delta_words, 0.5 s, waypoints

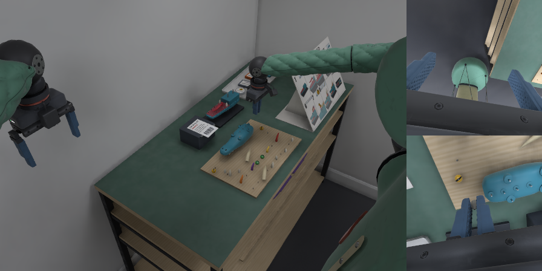R 199 880 1194, 0 100 -1, -64 -1 -77, 9. L -360 509 579, 0 100 0, 58 0 81, 110. Base. Camera 1007, -2 65 76, 100 4 0

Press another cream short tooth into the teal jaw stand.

R left 103 down 6 away 86 tipaway 0 close 9 L right 0 tipaway 0 B500500500
